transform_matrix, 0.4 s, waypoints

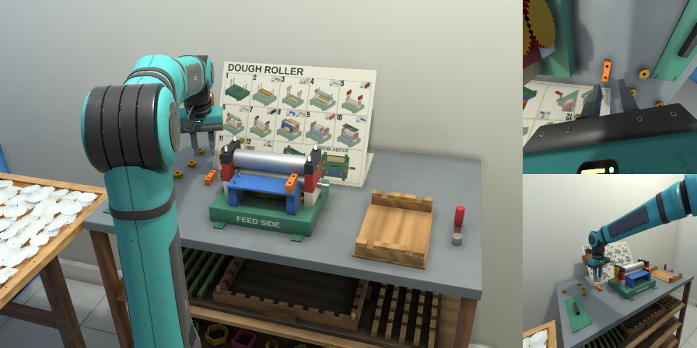R 688 -22 96, 13 1 -99, -3 100 0, 30. Base. Camera -545 -185 737, 86 1 -50, -2 -100 -5
matrix: -0.991 -0.034 0.133 0.688 -0.033 0.999 0.007 -0.022 -0.133 0.003 -0.991 0.096; gripper: 0.030
base: 0.000 0.000 0.000

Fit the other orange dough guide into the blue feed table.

matrix: -0.919 0.341 0.199 0.695 0.334 0.940 -0.072 -0.030 -0.212 0.001 -0.977 0.049
